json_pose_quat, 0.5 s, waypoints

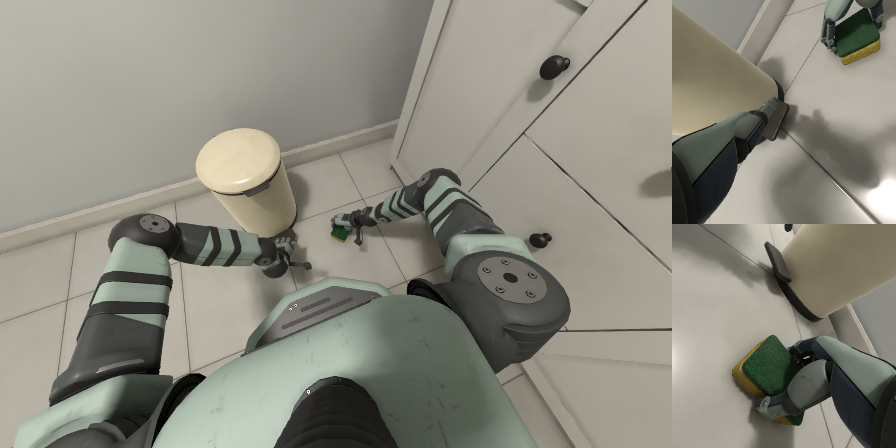R 472 -194 19, 1 -1 -100, 74 67 0, 61, tips 13 2 104, 18 76 105, 3 76 105, -10 76 102. L 398 44 97, -13 3 -99, -98 16 13, 22, tips 46 -87 63, 22 -118 85, 3 -126 90, -15 -121 82. Camera 111 -24 873, 41 -16 -90, -37 -93 0
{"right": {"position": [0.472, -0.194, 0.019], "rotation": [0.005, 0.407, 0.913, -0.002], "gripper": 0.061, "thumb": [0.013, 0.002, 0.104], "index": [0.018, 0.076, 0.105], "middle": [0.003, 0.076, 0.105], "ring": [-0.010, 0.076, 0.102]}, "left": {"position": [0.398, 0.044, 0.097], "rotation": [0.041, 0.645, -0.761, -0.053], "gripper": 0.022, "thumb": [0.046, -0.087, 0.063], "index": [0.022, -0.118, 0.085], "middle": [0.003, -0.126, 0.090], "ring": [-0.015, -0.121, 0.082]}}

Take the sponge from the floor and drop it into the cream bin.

{"right": {"position": [0.472, -0.194, 0.020], "gripper": 0.000, "thumb": [0.016, 0.049, 0.092], "index": [0.017, 0.045, 0.100], "middle": [0.003, 0.056, 0.103], "ring": [-0.010, 0.065, 0.102]}, "left": {"index": [0.022, -0.120, 0.081], "middle": [0.003, -0.128, 0.086]}}
